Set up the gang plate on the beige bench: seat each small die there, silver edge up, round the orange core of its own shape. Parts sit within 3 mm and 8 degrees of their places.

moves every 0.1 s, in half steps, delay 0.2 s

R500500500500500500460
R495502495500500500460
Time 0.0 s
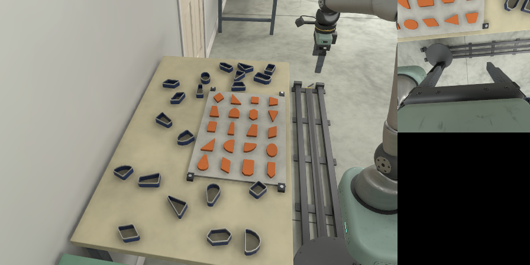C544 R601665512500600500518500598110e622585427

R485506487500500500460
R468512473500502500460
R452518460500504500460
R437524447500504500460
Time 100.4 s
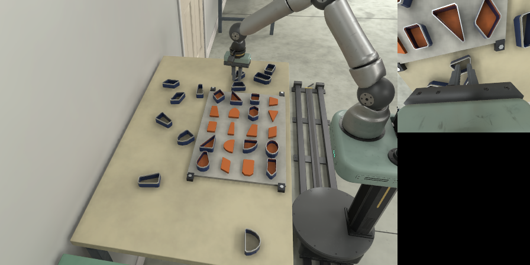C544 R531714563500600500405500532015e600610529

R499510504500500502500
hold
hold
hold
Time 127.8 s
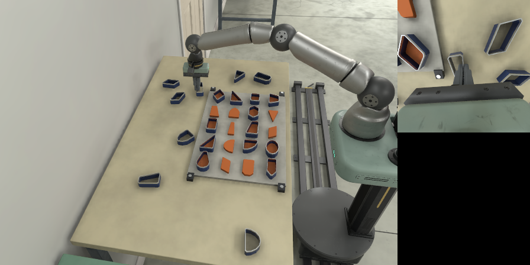C544 R487721557500600500401500513001e571646530

R533468430500504500500e538426495
R542484412500504500500
R547494403500506500500
R548498399500506498500
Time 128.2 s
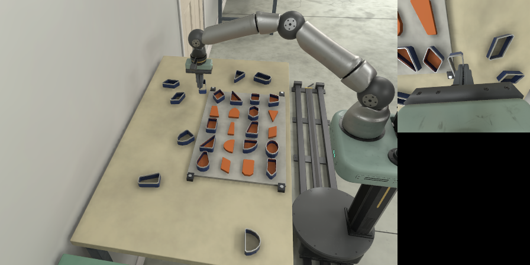C544 R493711544500600500401500516001e580628528

R548500401498506498500
R548500399498506500500
R547498397500506500500
R548498399500506498500
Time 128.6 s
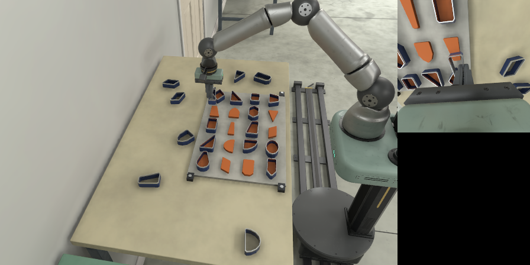C544 R503711522500600500402500520001e587614520

R547500403500506498500
R540508413
R535514426498504500500
R525522450
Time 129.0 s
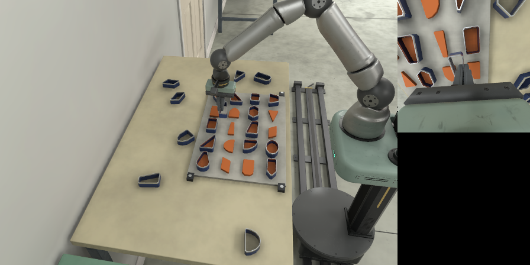C544 R514711500500600501403500525001e591606511

R514524469
R505518485500500498500
R501510496
R500504500
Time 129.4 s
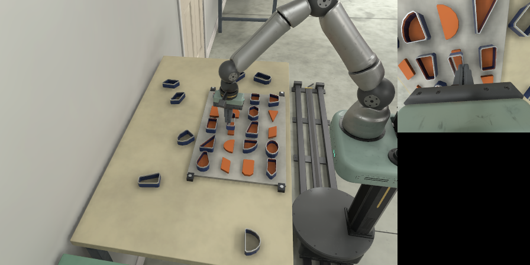C544 R518716490500600500403500526001e590605508

R500502500
hold
hold
R500508500
R500516500
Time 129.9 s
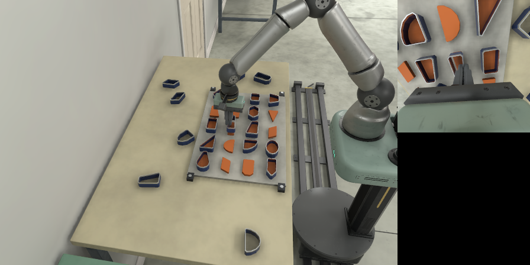C544 R519717490500600500403500526001e589605508

R500518500
R500514502
R500512502
R500510500
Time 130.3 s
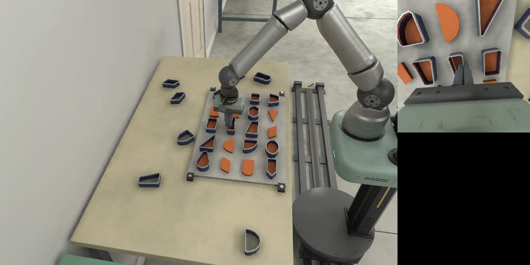C544 R519720490500600500403500526001e588607508

R500506500
hold
hold
R500502500500500500513
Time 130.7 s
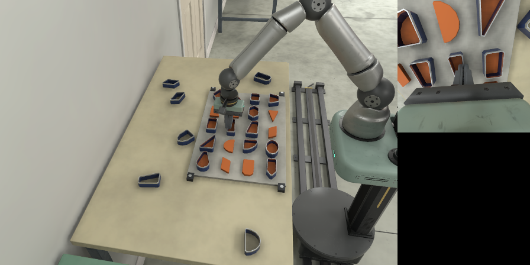C544 R519722490500600500403500526001e587607508

hold
hold
hold
R500488500
R500468500
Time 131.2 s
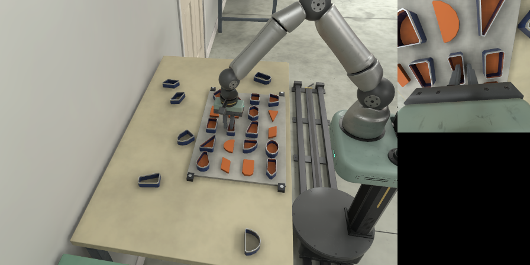C544 R519722490500600500403500526014e587607508

R496456499500504500500
R485458499500506500500
R467472496500512500500
R450488493500520500500
